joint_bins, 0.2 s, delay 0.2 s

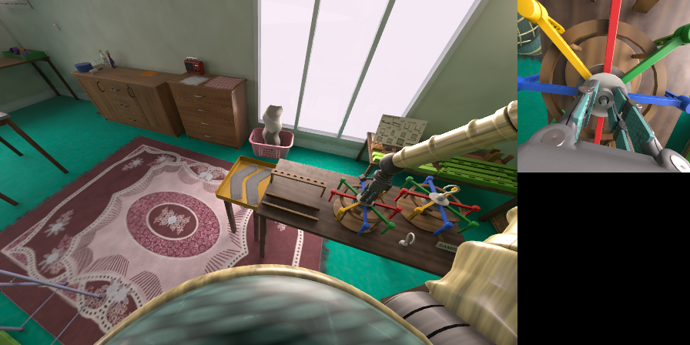R joints 141 51 -13 107 -62 -30 -41, 564 -616 160, 1 -1 -100, 79 -61 1, 27. Torso joints 777. Base. Head -8 46. Camera 130 -12 871, 69 -9 -72, -14 -99 0

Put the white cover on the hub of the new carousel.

128 129 128 127 129 127 127 101 128 128 128 128 128 128
